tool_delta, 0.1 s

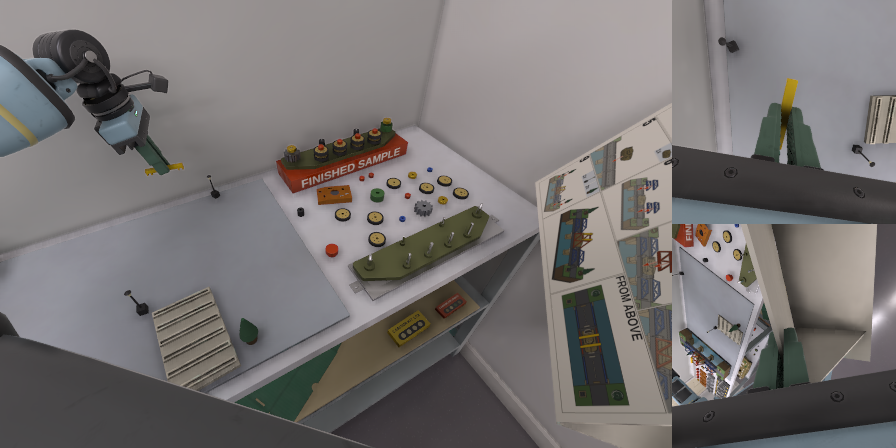R 461 147 230, -48 86 18, 81 51 -29, 3. L -346 364 513, 21 97 7, 32 0 -95, 8. Base. Head 15 46. Camera 1403, 0 72 69, 100 0 0

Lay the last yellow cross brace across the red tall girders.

R500500499500500500501 L484504480498500510498 B500500500
